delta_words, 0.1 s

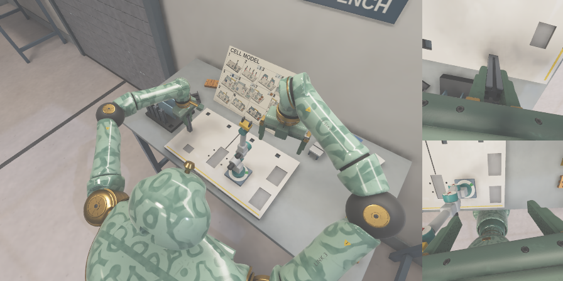R 172 591 397, 0 100 0, 87 0 -49, 110. L -168 834 705, -1 100 0, -65 0 -76, 20. Base. Camera 909, -6 82 57, 100 7 0

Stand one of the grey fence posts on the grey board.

R right 0 L down 6 tipaway 0 close 7
